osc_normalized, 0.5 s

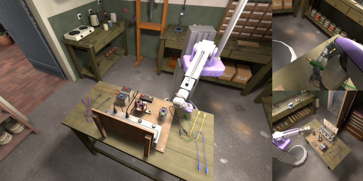R 448 -145 866, -29 -4 -96, -12 99 0, 0, tips 18 34 104, 19 58 104, 7 33 76, -8 29 69, -17 31 61. Base. Camera 1117 -471 1762, -69 -9 -72, -11 99 -2

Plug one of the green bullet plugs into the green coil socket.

[0.141, -0.008, 0.314, 0.005, -0.182, -0.011, 1.00, 0.000, 0.000, 0.000, 0.000, 0.000, 0.000, 0.000, 0.000, 0.000, 0.000, 0.000, 0.000, 0.000, 0.000, 0.000, 0.000, 0.000, 0.000]
